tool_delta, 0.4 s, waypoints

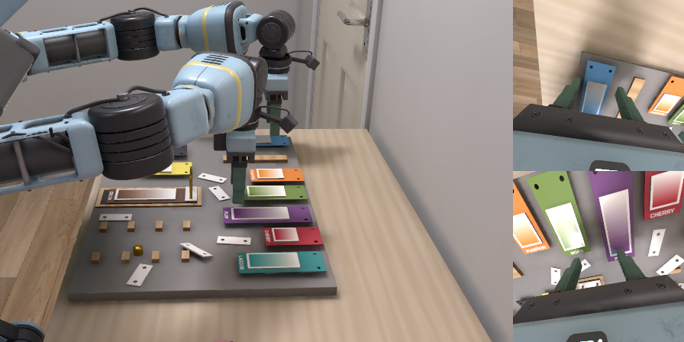R -19 549 1060, -2 100 -1, 7 -1 -100, 65. L 51 542 1354, 1 100 -1, 8 -1 -100, 65. Base. Camera 1410, 1 44 90, 100 -3 0

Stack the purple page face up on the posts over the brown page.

R578538490500502499500 L500500500 B500500500
